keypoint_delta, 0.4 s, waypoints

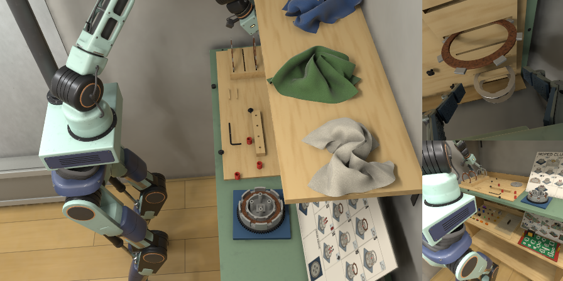R 126 1150 1359, 57 82 2, -4 0 100, 124. Base. Camera 2109, -7 77 63, 100 9 0

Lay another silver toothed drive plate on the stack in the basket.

R527532500499499500498501500
